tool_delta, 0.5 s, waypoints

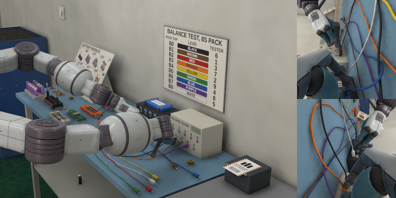R 111 723 1551, 63 61 47, -55 -7 83, 0, tips 20 45 152, 24 71 154, 9 56 78. L -11 723 1738, 68 61 40, -57 9 82, 0, tips 9 -57 148, 34 -63 154, 9 -56 78. Base. Camera 763, 0 32 95, 100 0 0

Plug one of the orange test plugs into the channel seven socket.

R498500508500500500501t503520492i503479492 L499499509500500500500t515486497i494517493m500500500 B500500500
